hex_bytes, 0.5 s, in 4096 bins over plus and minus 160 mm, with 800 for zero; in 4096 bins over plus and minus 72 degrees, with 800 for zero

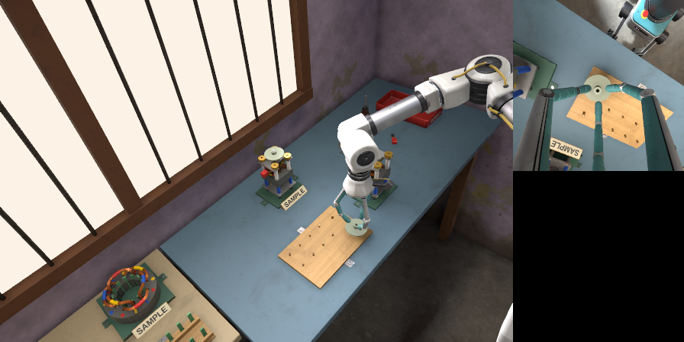R 171 940 731, 0 100 0, -72 0 -69, 34, tips 0 -23 200, 20 12 199, -20 12 199. Base. Camera 1004, -10 68 73, 99 15 0

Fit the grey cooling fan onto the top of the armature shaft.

7FB7F290A800800800CD5800800800800800800800800800800800800
